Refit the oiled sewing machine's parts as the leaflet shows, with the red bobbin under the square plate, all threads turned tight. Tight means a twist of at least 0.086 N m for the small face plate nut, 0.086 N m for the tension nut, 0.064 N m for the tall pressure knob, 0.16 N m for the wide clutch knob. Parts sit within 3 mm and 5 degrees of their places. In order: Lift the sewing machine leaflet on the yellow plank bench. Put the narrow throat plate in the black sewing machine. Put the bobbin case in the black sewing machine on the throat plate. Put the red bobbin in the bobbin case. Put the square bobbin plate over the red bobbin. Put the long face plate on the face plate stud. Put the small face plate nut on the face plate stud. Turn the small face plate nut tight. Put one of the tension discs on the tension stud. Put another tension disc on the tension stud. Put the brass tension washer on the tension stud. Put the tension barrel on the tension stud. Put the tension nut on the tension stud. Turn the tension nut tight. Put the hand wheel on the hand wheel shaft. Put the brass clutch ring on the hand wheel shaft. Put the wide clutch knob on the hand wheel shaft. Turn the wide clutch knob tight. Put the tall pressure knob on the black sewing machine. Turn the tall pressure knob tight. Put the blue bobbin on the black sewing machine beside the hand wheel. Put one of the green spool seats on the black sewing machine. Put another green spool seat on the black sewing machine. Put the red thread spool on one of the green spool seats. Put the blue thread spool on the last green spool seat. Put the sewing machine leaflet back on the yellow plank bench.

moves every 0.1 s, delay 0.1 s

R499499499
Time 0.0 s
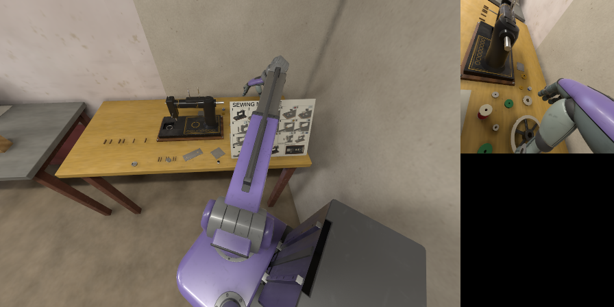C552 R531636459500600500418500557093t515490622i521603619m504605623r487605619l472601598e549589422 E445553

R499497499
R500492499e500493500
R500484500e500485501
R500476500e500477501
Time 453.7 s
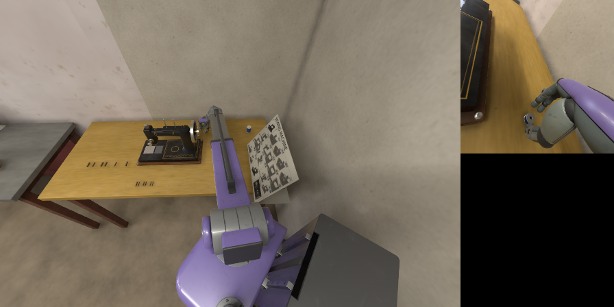C553 R455712468500600500422499563031t515525622i524571623m507570623r491531578l482532570e483655429 E445552

R500506499
hold
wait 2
Rt500504500i500497500m500496500
Rt500506500i500496500m500494500
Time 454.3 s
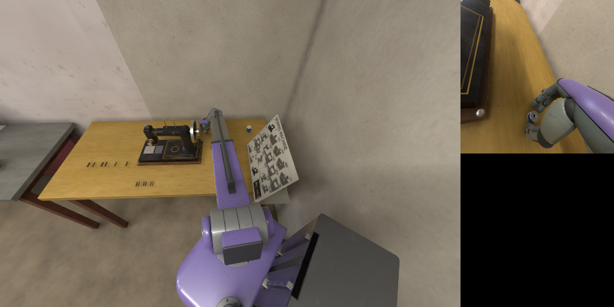C553 R455715467499600500422499563031t515525622i524571623m507570623r491531578l482532570e483658429 E445552

Ri500496500m500494500
Rt500505500i500496500m500494500
Rt500505500i500496500m500494500
Rt500505500i500495500m500494500
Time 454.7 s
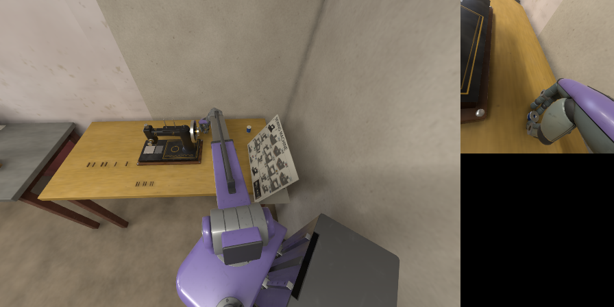C553 R455715467499600500422499563019t515531622i524566623m507563623r491531578l482532570e483658429 E445552

Rt500500499i500495500m500499500
Rt500501499i499500500m500498499
Rt501507498i499499500m499495498r500500499
Rt501512496i499498499m499494497r500499496l501500497
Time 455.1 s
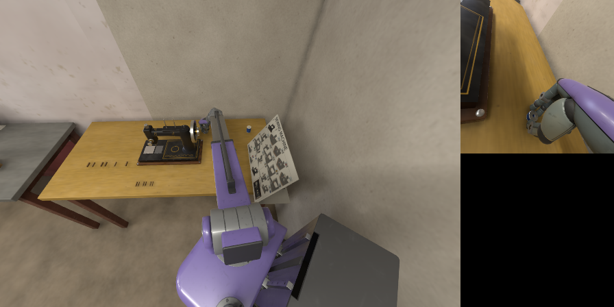C553 R455715467499600500422499563015t515531622i524562623m507560624r491531578l482532570e483658429 E445552

Rt501514495i499495499m499493497l502499496
Rt501512496i499494499r500499496
Ri499493499r500499496l502499496
R500496500r500499496l501499496
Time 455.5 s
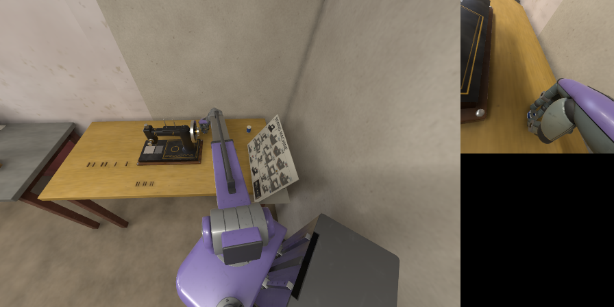C553 R455715467499600500422499563012t516534621i524563623m506559623r492530575l483531566e483658429 E445552

R500493500r500499496l501499496
R500491499t500507498i500497500m500496499r500499496l501499496
R501489499r500499496l501500497
R501487499r500499496
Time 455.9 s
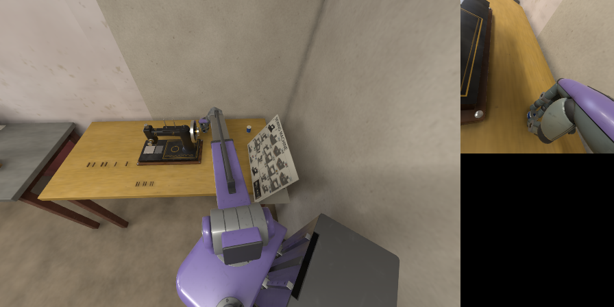C553 R455713468499600500422499563011t515534622i524562623m506559623r492529571l484530561e483657429 E445552

R501487500t499508497r500499496l500501499
R500489499
R500493499
hold
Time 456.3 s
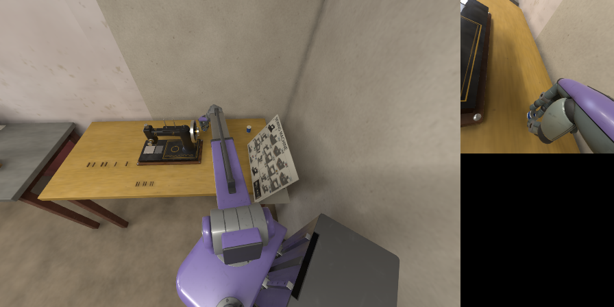C553 R456708468499600501422499563012t515534622i524562623m506559623r492528567l484530558e484653429 E445552

hold
R500499500
hold
R500497499
R500487499
R499475497500499500500
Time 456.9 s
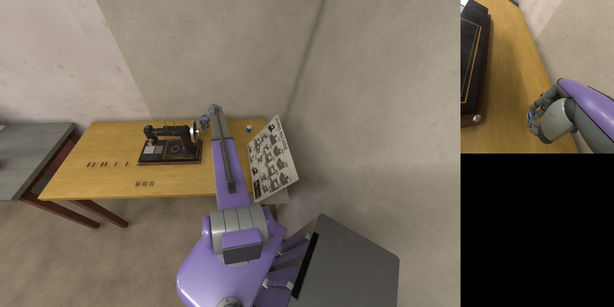C553 R456708468499600500422499563012t514534621i524562623m506559624r492528567l483531558e484652428 E445552

R496458490501497500500
R492447481501494500500
R488439473501492500500
R486438470501491500500i499496499m500494497r500501498l500500499
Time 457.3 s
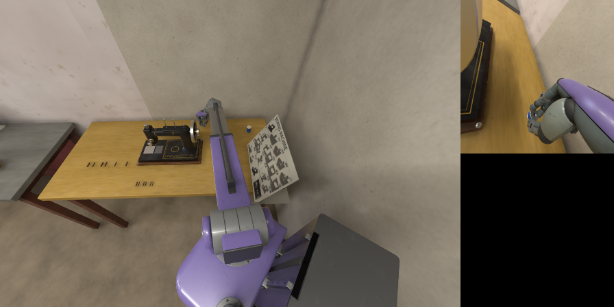C553 R454693464500600501420499560012t514534621i524562623m506559624r492528567l483531558e483640425 E445552

R485437468501491500500t501510497m500493497
R485438467501490500500t501511497i498495499r500500497
R486441465501490501500r500500497
R485442461501490501500i499494499
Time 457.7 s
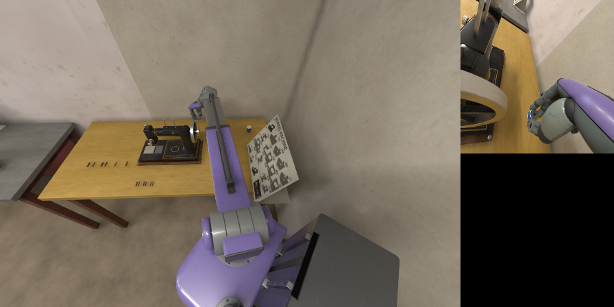C553 R448669452500600503413498549011t515534622i524562623m506559623r492528566l483531557e479619416 E445552

R484448454501491501500
R483457449501491502500
R483474448500492502500
R484489453500494502500
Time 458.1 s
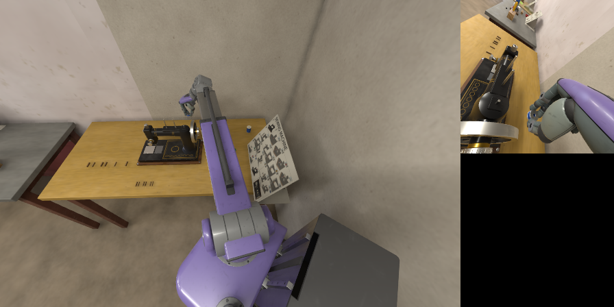C553 R442649435498600506408496538011t515534622i524561623m506558623r492528564l483531557e476603401 E445552

R489506468499496502500
R494516484
R499515496
Rt499508497i499497499m501496498
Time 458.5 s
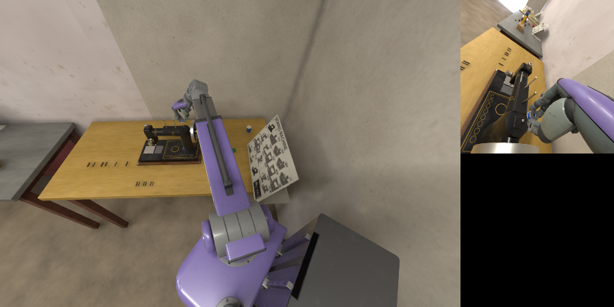C552 R437649422495600505406494532011t515534622i524561623m506558623r492528564l483531557e474604390 E445552

hold
R500499500m500496498
Rr499501499
R500503500
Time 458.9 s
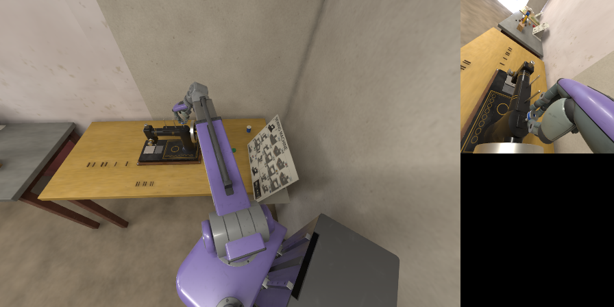C552 R437651422495600505406494532012t514533622i524561623m507559623r492528564l483531557e474605390 E445552

R500509500
R501512500
R501510500t501508497
R501506500
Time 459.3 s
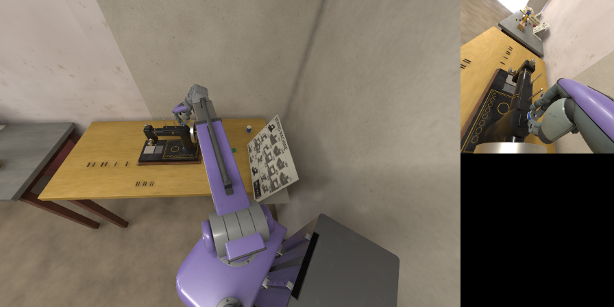C552 R437654422495600505406494532012t514533622i524561623m506559623r492529565l483530557e474608390 E445552

R500503500
hold
hold
hold
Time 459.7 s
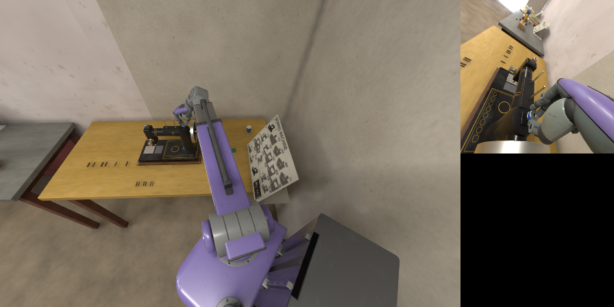C552 R437656422495600505406494532012t514533621i524561623m506559623r492529565l483530557e474609391 E445552

R500503500
R500507500
R500509500t502508498
R500507500
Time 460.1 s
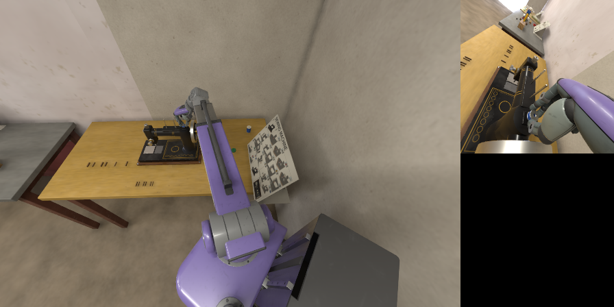C552 R437658422495600505406494532012t514533622i524561623m506559623r492529565l483530557e474610391 E445552

hold
hold
hold
Rt500507498i499498499m500498499r500500499
Rt500502500i500499500m500499500
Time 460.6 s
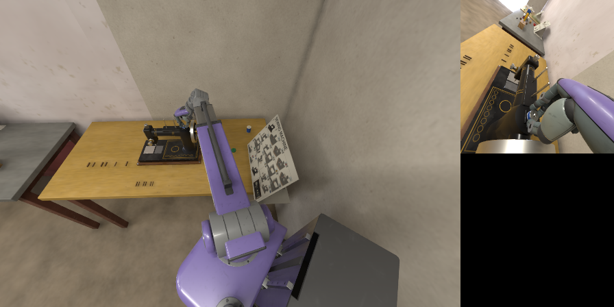C552 R437659422495600505406494532012t515533622i524561623m506558623r492529565l483530557e474612391 E445552

Rt500499500i500501500m500501500r499500500
Rr499500500
Rt500499499i500501500r500500499
R501500499t500499500i500501500m500501500r500500499
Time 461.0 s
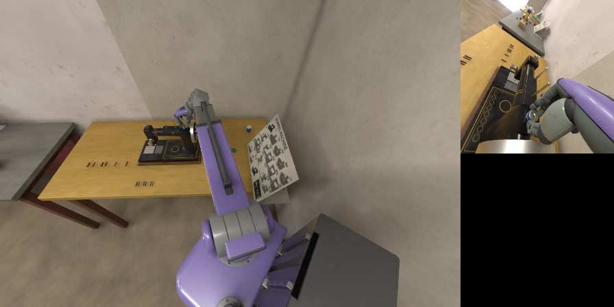C552 R437659422495600505406494532015t515531622i524563623m506559623r491529565l483530557e474612391 E445552

Rt500497500i500503500m500503500
Rt500494500i500506500m500509500r500500503l500500503
Rt500496500r500501507l500500505
Rm500506500r500501505l500501510
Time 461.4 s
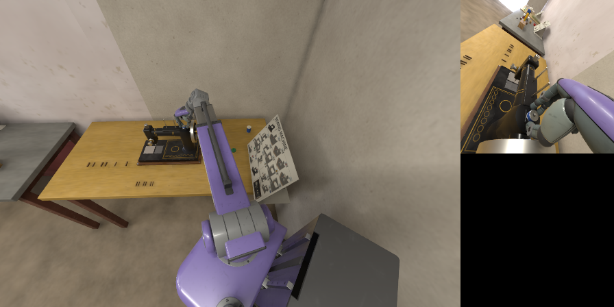C552 R437659422495600505406494532024t515527622i524567623m506565623r492529567l482530558e474612390 E445552

R501500500
Rr499502507l500501506
Rl500501505
Rr500501503
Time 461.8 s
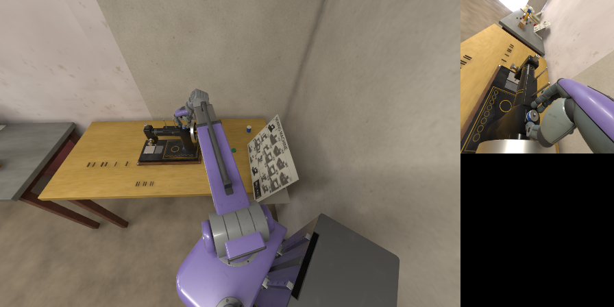C552 R437659422495600505406494532027t515527622i524569623m506569623r491531575l482531567e474612391 E445552

Rt500498500r500500501
R501496499l500501502
R501489499t499497501
R501481503499500500500
R500475509496502500500t499499500
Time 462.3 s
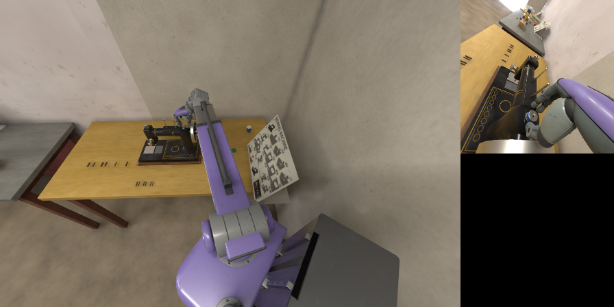C553 R437658422495600505406494532028t515526622i524569623m506569623r491531578l481532570e474611390 E445552

R501475514495503500500t500501500
R503481516495503500500
R504489513496502500500
hold
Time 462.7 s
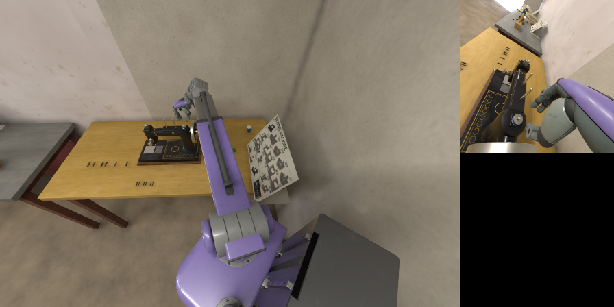C552 R438649427496600499407496535029t515525622i524569623m506569623r491531578l481532570e474603397 E445552

R501498501
hold
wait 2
Rt500497501i499505501m500497499
Rt500486502i497517500m499488495
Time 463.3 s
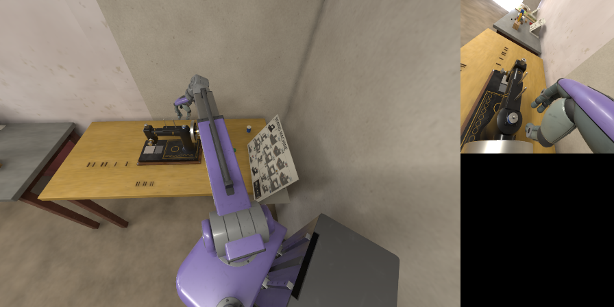C553 R438648428496600497407497536028t515526622i524569623m506569623r491531578l481532570e474602399 E445552

Rt500474501i495527497m499477482
Rt500472499i494527495m500476474
Rt500478498i494518496m502482472
Rm501491483
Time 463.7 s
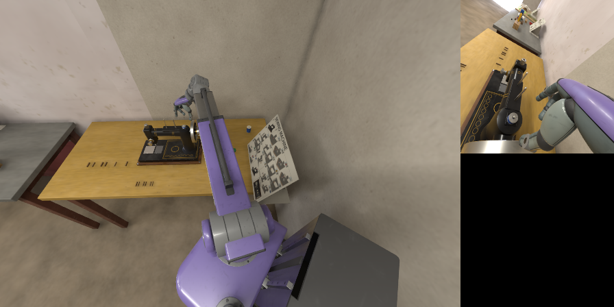C553 R438648428496600497407497536054t515502624i519595621m505546606r491531578l481532570e474602399 E445552

Rm500495490
Rm500498496
R501500500t500501500i500499501
R505500502498500500500t500505500i500495502
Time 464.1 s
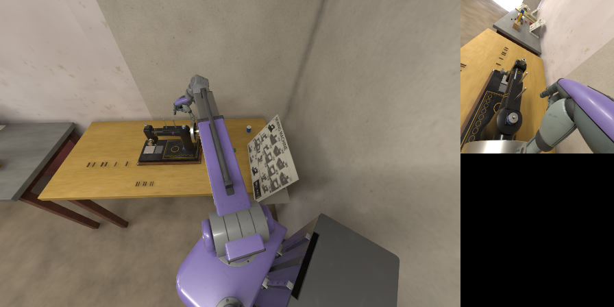C553 R438648428496600497407497536065t515490622i515604618m506537587r491531578l481532570e474602399 E445552

R511502505497501500500t500508499i500493502
R518507509495502500500t500510500i500491503
R522514513493504501500t500509499i500491501
R523523516491505502500t501510494i500491497
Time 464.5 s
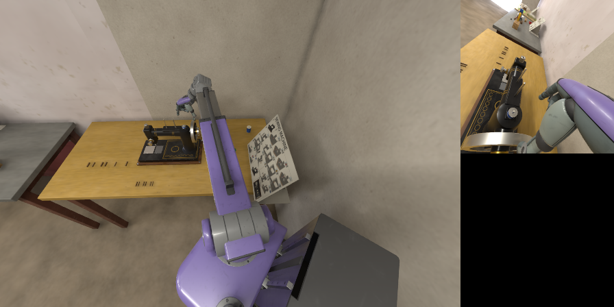C553 R442649430495600494407498538053t515498622i515596621m506537587r491531578l481532570e477603402 E445552

R523530518491506503500t500511488i500491491
R521535517492507503500t500509488i500491487
R520537516492508503500t501509490i501491487
R519539512492507503500i501496493
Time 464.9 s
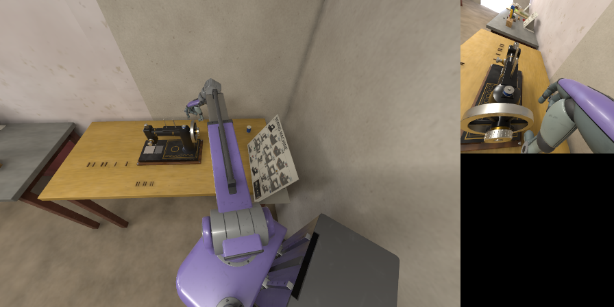C553 R451660436491598482411500545033t515512611i515583613m506537587r491531578l481532570e486613411 E445552

R520540510492507504500t501505497i501496497
R521540506493506504500t500503499i500498499l501500500
R521540503493505504500t500508498i501493497m500499497r500499497l501500498
R522540500493504504500t500501499i500499499m500500501r500501500l501500500
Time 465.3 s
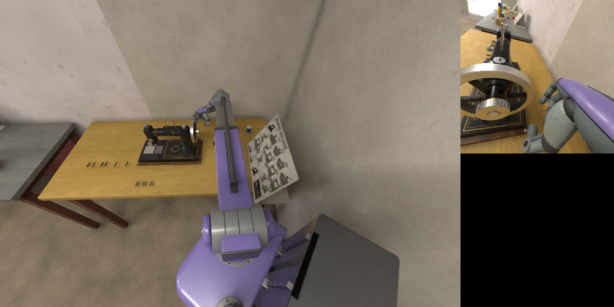C553 R458676440483595473415500553023t517519606i516577606m506536587r491531578l481532570e494628417 E445552

R522539499492504505500t500499500m500500501r500500501
R524539499493504505500r500500501
R523539500493504504500
R521538499493504504500
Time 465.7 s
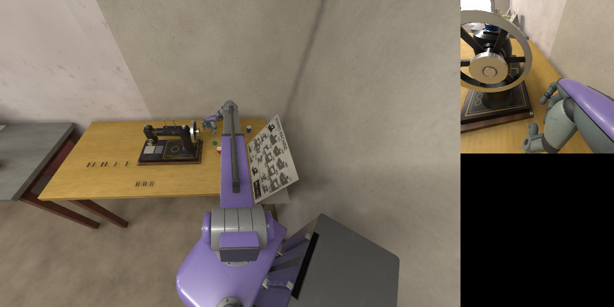C553 R467692440475590464418500558020t516521605i517576605m506536587r491531578l482532570e504644420 E445552

R518537499494503503500
R513533499496502502500
R508528499498502501500
R504521499
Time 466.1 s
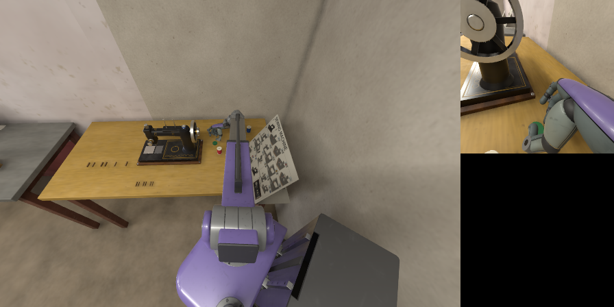C553 R474707440469585458421501561021t516520606i517576605m506536587r491531578l482532570e512659422 E445552

R501515499
R500508499
hold
R500500499500500500500
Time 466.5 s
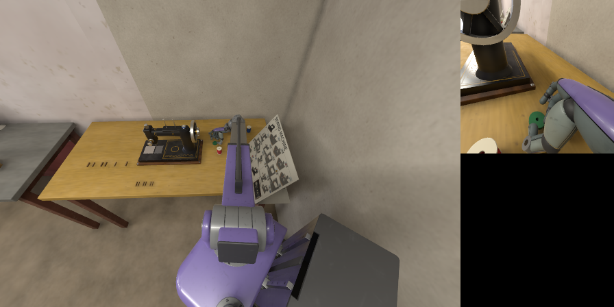C553 R475714439468585458422501562021t516520606i517576605m506536587r491531578l482532570e513665422 E445552

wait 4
R499498500
hold
hold
hold
